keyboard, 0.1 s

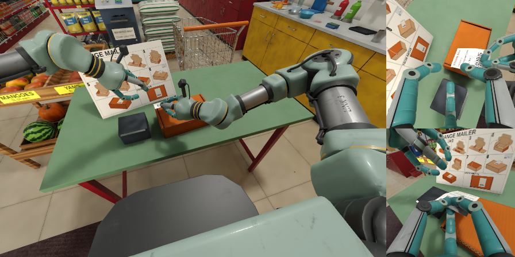R -112 374 428, -80 30 52, 58 61 55, 0, tips 0 -6 145, 5 3 145, -7 4 146. L -209 332 472, 47 77 43, 87 -32 -38, 44, tips 0 30 147, 26 -15 147, -26 -15 146. Base. Camera 547, 0 77 64, 100 0 0

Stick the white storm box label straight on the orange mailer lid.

R> d19 w12 k2 q1 l1 z18 middle 1 -1 -1 L> d16 f4 w9
